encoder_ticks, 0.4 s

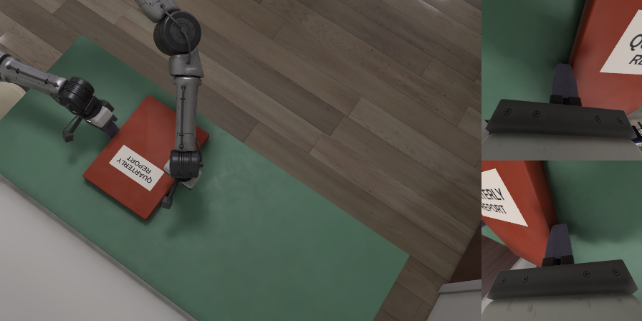R joints 14 -8 -53 81 0 -66 103, 405 162 808, 37 33 -87, -65 -57 -50, 0. L joints 53 31 -71 47 74 -72 -35, 594 333 814, -10 -9 -99, -74 -66 13, 0. Torso joints 454. Base. Camera 986 337 2161, -28 13 -95, 24 97 6
2203,1956,1446,2965,2043,1297,3222,0,2655,2396,1236,2581,2892,1227,1652,0,454,0,0,2048

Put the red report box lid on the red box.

2193,1966,1446,2984,2039,1295,3222,0,2659,2383,1239,2552,2897,1224,1631,0,454,0,0,2048
